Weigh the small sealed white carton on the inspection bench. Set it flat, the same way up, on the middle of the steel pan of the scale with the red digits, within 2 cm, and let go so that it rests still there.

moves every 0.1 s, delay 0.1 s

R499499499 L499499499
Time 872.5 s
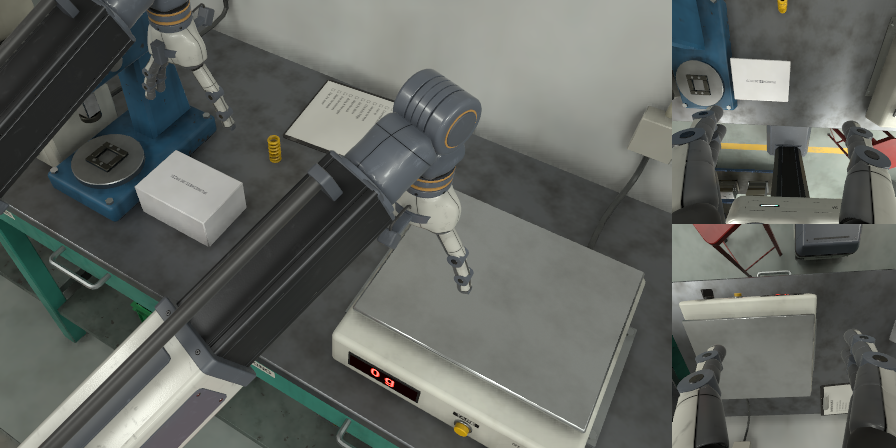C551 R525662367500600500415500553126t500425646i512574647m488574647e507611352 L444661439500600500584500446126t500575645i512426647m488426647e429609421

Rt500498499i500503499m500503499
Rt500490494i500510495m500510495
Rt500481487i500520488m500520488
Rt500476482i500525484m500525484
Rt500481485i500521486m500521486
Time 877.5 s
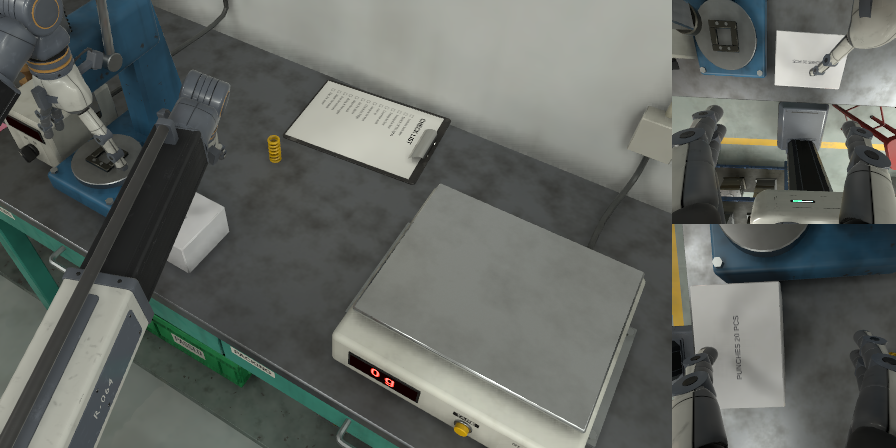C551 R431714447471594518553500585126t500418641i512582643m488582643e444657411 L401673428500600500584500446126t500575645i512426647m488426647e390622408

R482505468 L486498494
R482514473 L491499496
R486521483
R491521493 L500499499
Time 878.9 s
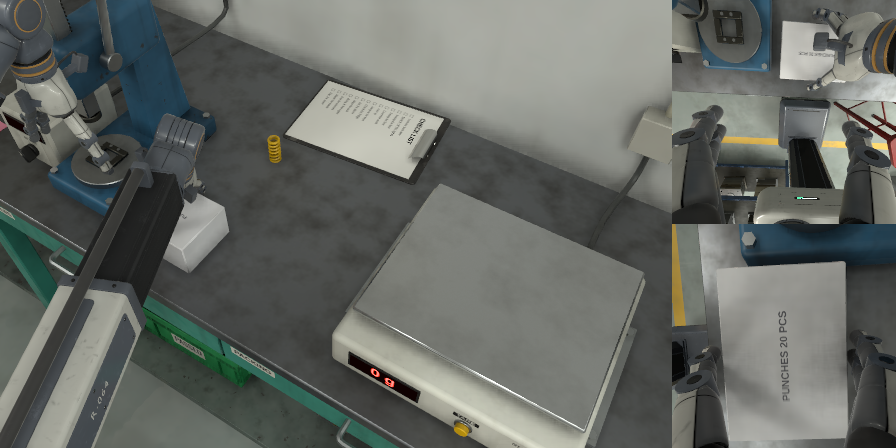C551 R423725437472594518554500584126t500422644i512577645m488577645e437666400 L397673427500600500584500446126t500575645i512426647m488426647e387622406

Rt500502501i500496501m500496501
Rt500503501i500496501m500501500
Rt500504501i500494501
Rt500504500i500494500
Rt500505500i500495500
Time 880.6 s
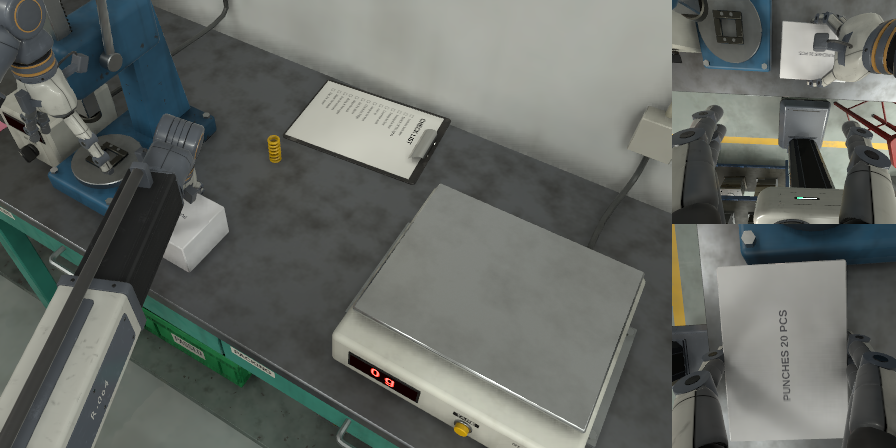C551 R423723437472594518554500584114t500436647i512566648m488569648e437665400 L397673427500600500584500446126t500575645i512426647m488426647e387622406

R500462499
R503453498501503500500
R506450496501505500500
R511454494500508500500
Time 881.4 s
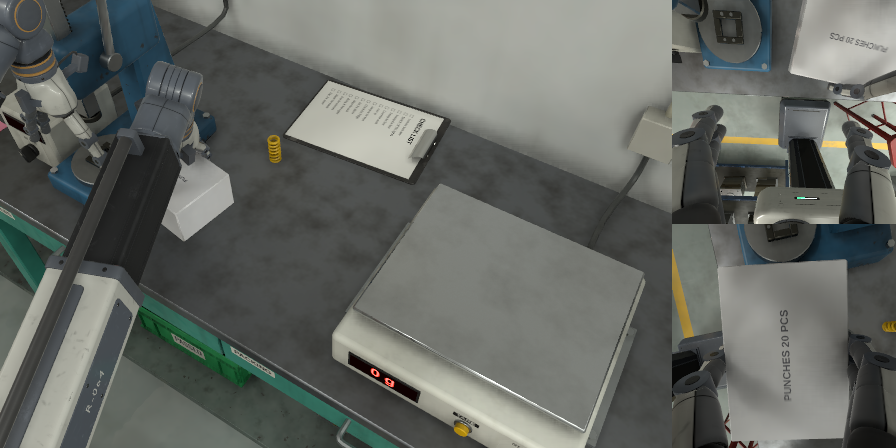C551 R431695434475594523567500575115t500437647i512566648m488570647e441642395 L397673427500600500584500446126t500575645i512426647m488426647e387622406

hold
hold
hold
R508494496
R518490492500502500500
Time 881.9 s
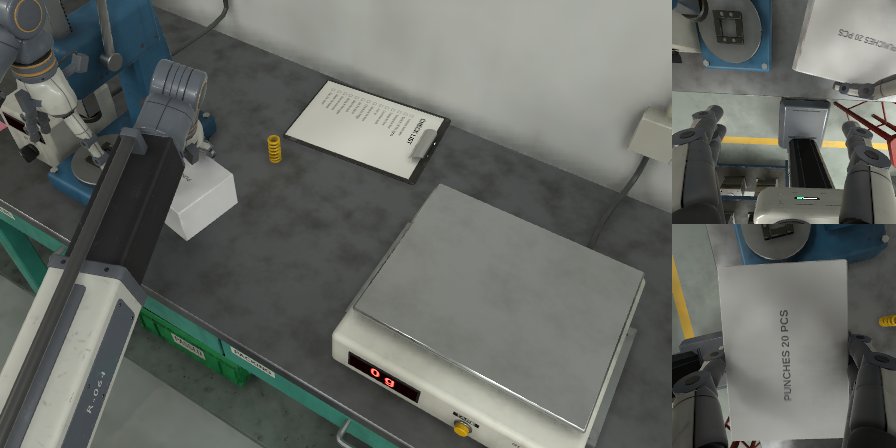C551 R432695434475594523567500574115t500437647i512566648m488570647e443641395 L397673427500600500584500446126t500575645i512426647m488426647e387622406

R532486487500506500500
R541484484500509500500
R549484482500512500500
R551485481500514500500
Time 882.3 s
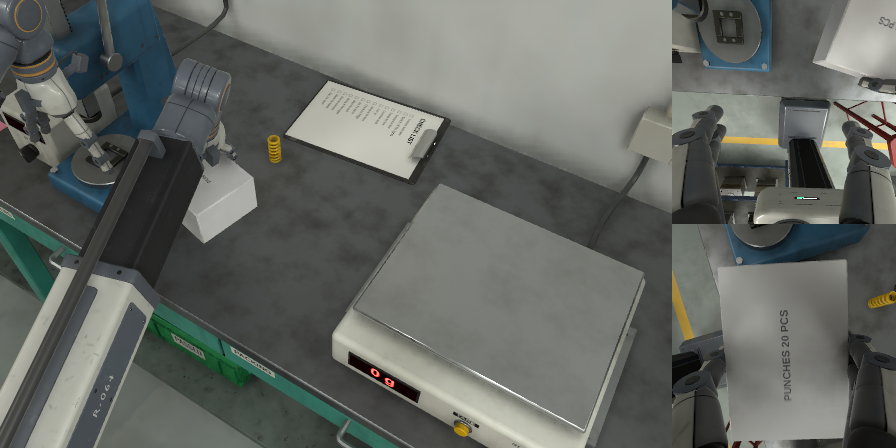C551 R446690429477594525574500568115t500437647i512566648m488570647e455637389 L397673427500600500584500446126t500575645i512426647m488426647e387622406

R552487480500515499500
R553489480500515499500
R553491480500515500500
R553493481500515500500
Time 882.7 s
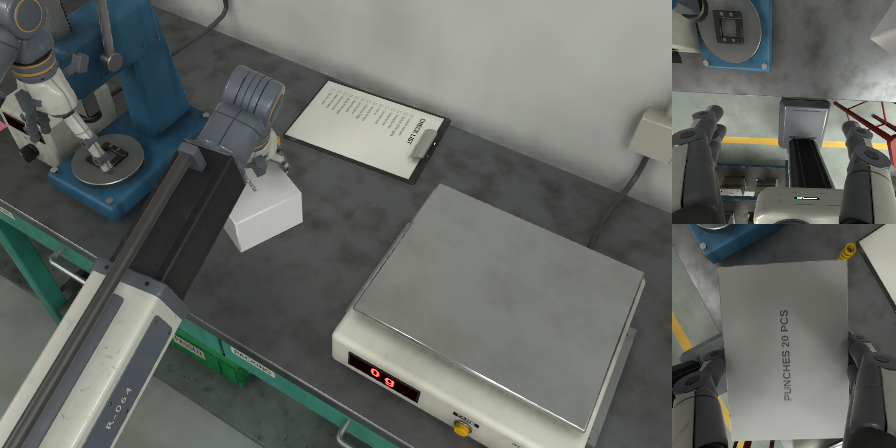C551 R466687422482594529585500552115t500437647i512566648m488570647e466635382 L397673427500600500584500446126t500575645i512426647m488426647e387622406

R552495481500515499500
R552496480500515499500
R553496480500515499500i500474504m500481505
R553496480500515499500
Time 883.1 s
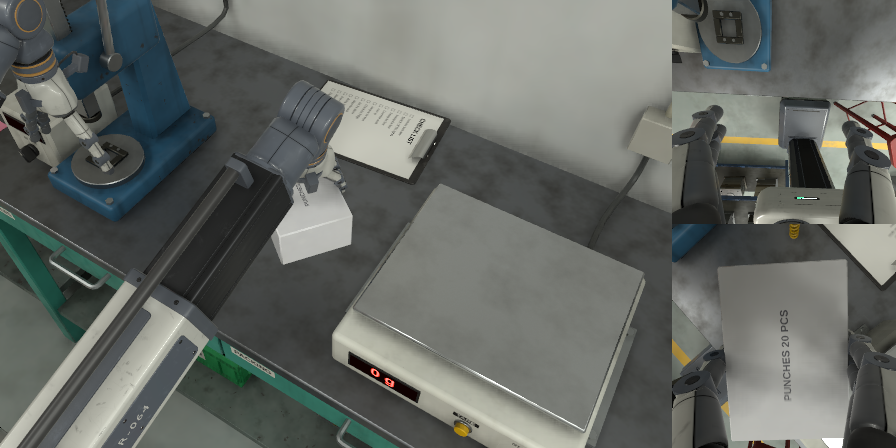C551 R489686415489594532595500533115t500437647i512566648m488570647e482634374 L397673427500600500584500446126t500575645i512426647m488426647e387622406

R553497481500515500500
R552497481500515500500
R552496481500515499500
R552496480500515499500
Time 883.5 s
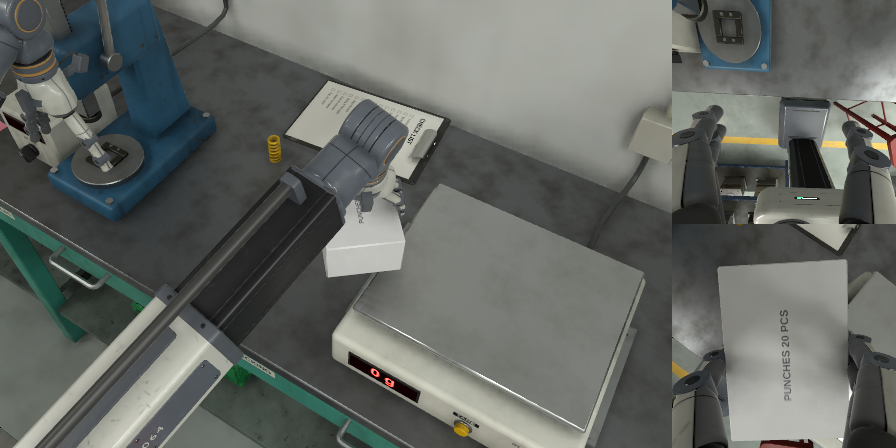C551 R514686406497594534600500508115t500437647i512566648m488570647e502634366 L397673427500600500584500446126t500575645i512426647m488426647e387622406

R552496480500515499500
R553497480500515499500
R552498481500515499500
R552499481500514499500
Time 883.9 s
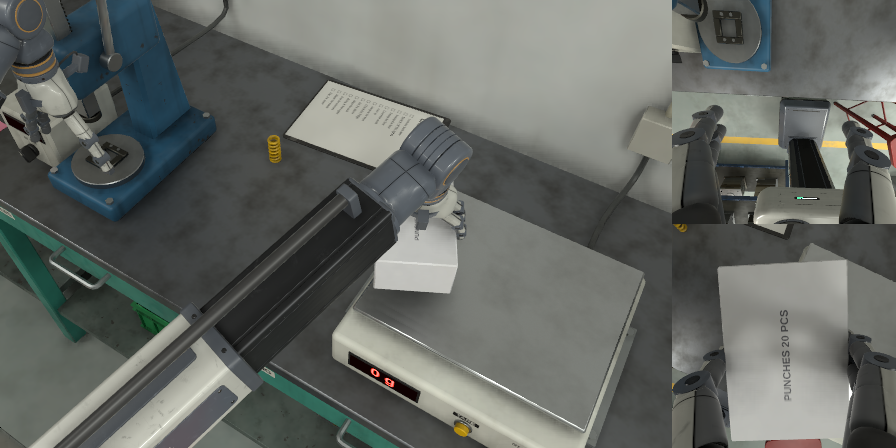C551 R534686399504594533599500489115t500437647i512566648m488570647e514634362 L397673427500600500584500446126t500575645i512426647m488426647e387622406

R552501481500512499500
R551505481500510499500
R546512483500506500500
R538516486
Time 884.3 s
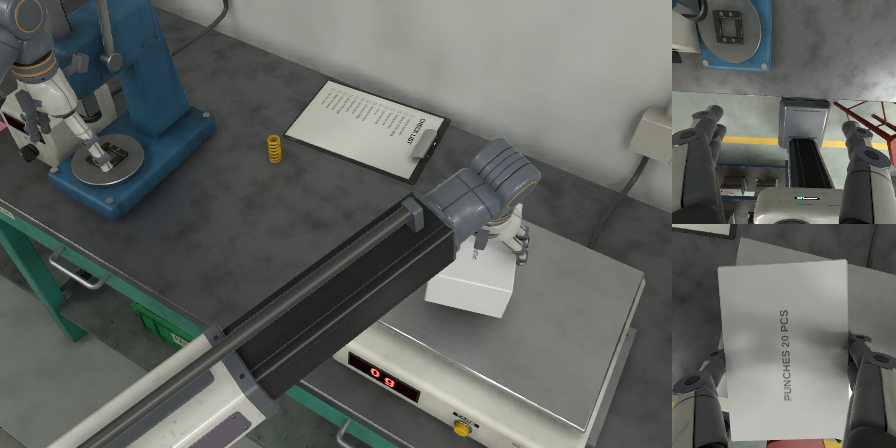C551 R557688392510594532596500472115t500437647i512566648m488570647e531635357 L397673427500600500584500446126t500575645i512426647m488426647e387622406

R523517491
R509514495
R500511498
R499507499
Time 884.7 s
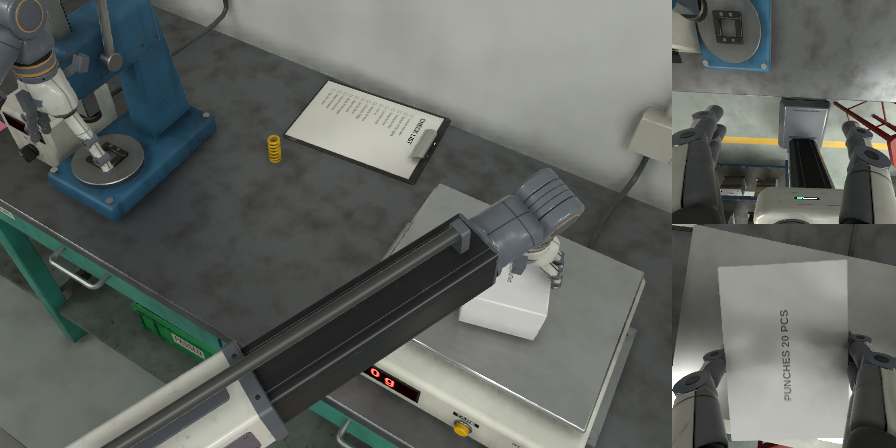C551 R568697388510594532595500470115t500437647i512566648m488570647e541644355 L397673427500600500584500446126t500575645i512426647m488426647e387622406

R499502499
hold
hold
R499502500t500523502i500480503m500486504
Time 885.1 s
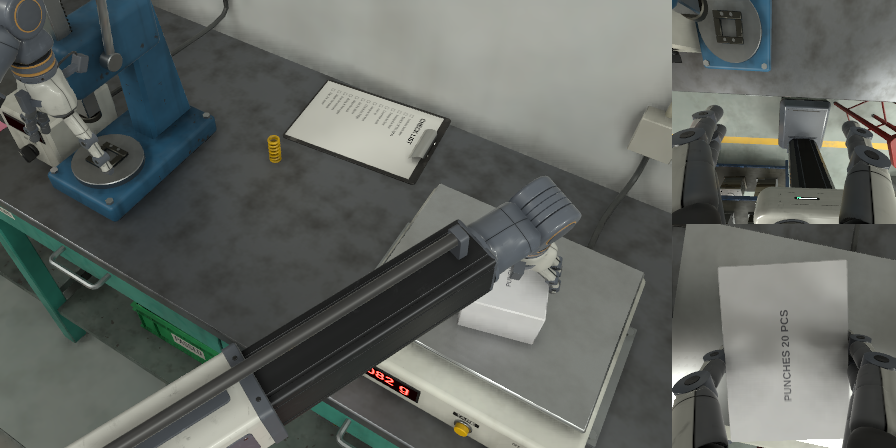C551 R568698388510594532595500470115t500437647i512566648m488570647e541644355 L397673427500600500584500446126t500575645i512426647m488426647e387622406

Rt500508502i500493502m500495502
R499501500t500499500i500501500m500501500
Rt500498500i500502500m500502500
Rt500498501i500503501m500502500
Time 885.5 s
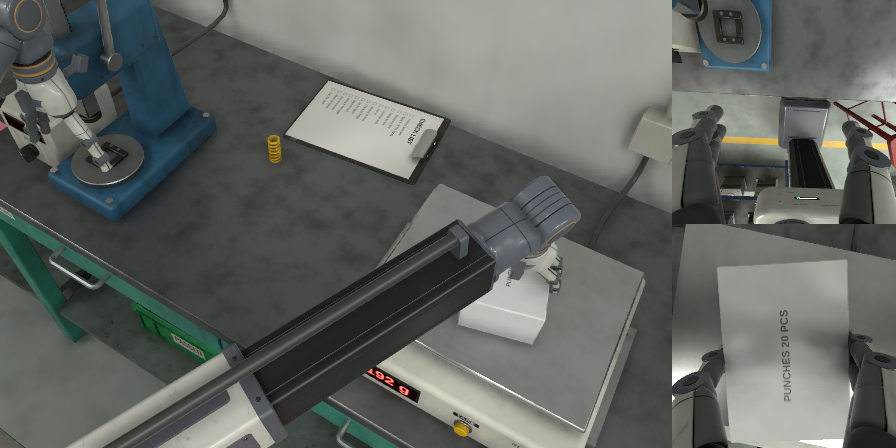C551 R568699388510594532595500470119t500435646i512568647m488573647e541644355 L397673427500600500584500446126t500575645i512426647m488426647e387622406

R499499499t500498501i500503500m500502499
R498494497t500488496i500512494m500511493
R497486494t500485493i500515492m500513491
R496474489t500484492i500512494m500511493
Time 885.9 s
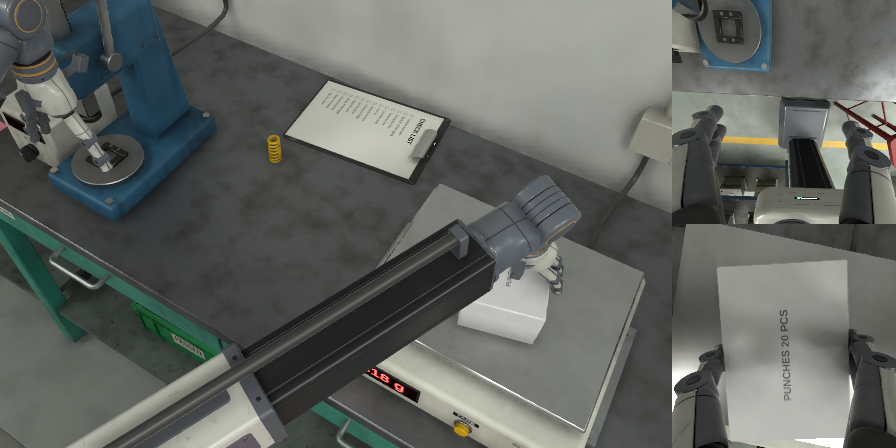C551 R568697387510594532595500470126t500426645i512576645m488580643e541642354 L397673427500600500584500446126t500575645i512426647m488426647e387622406

R495465485t500492496i500505497m500502498
R494459483m500497502
R493456483i500499501
R493456483
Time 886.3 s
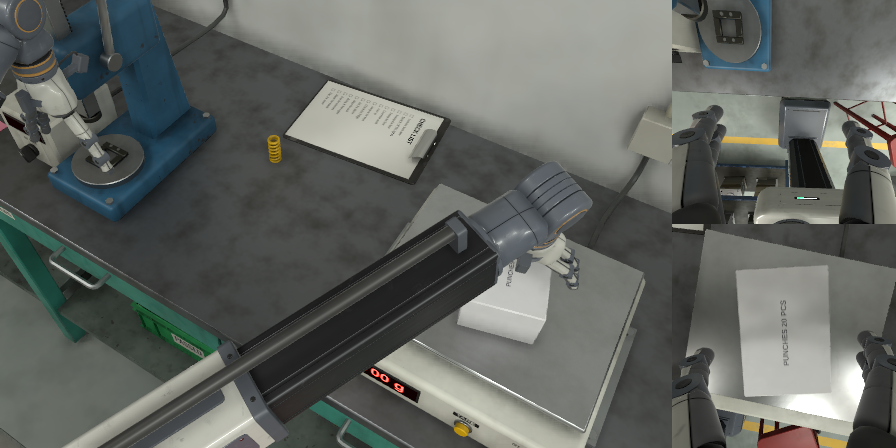C551 R567685382510594532595500470126t500415639i512584641m488586639e539633350 L397673427500600500584500446126t500575645i512426647m488426647e387622406

R494460484
R496469488i500499500
R497479492
R498489496500500500500
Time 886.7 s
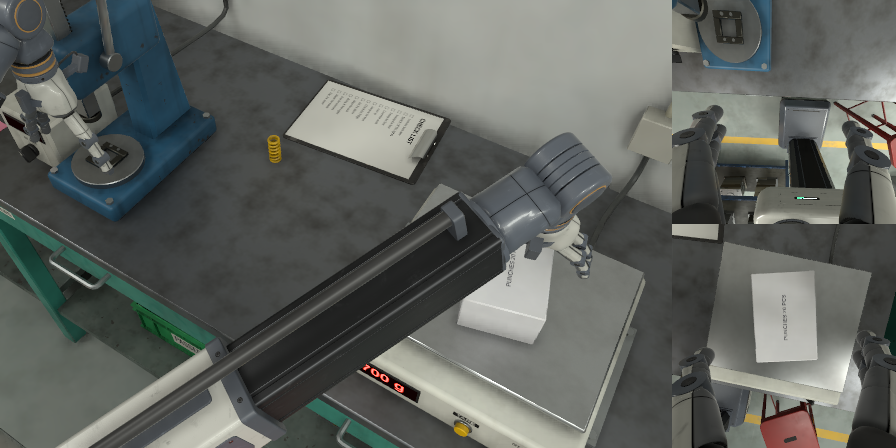C551 R565669376511594532595500470126t500415640i512584642m488584641e537619344 L397673427500600500584500446126t500575645i512426647m488426647e387622406

hold
hold
hold
hold
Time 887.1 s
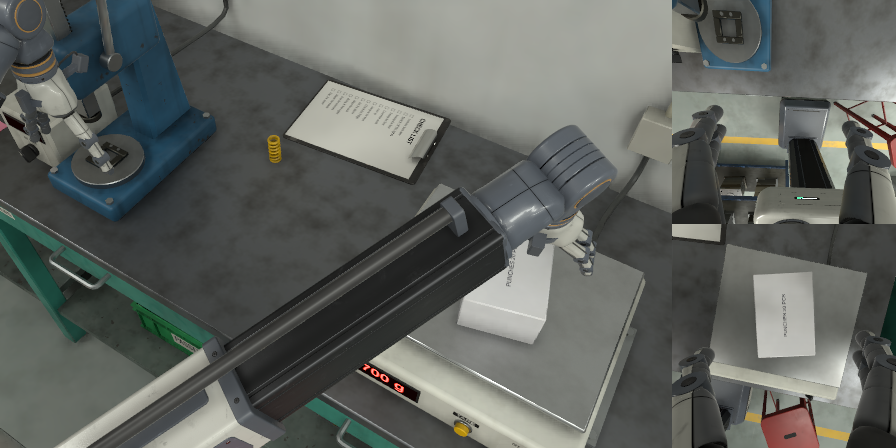C551 R564667375510594532595500470126t500415640i512583641m488583641e537617344 L397673427500600500584500446126t500575645i512426647m488426647e387622406

hold
hold
hold
hold
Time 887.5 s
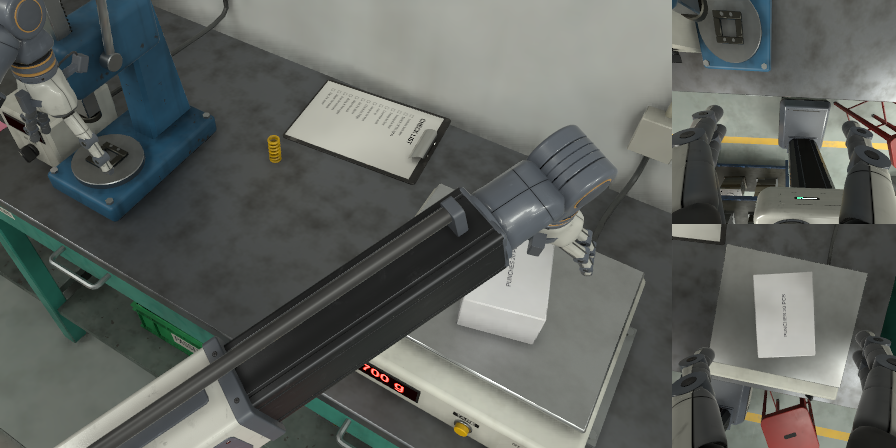C551 R564667375510594532595500470126t500415640i512583641m488583641e537617344 L397673427500600500584500446126t500575645i512426647m488426647e387622406

hold
hold
hold
hold
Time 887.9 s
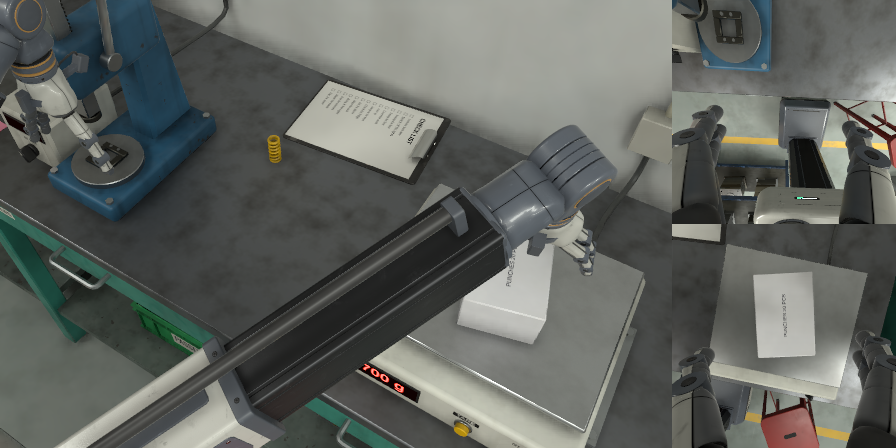C551 R564667375510594532595500470126t500415640i512583641m488583641e537617344 L397673427500600500584500446126t500575645i512426647m488426647e387622406

done
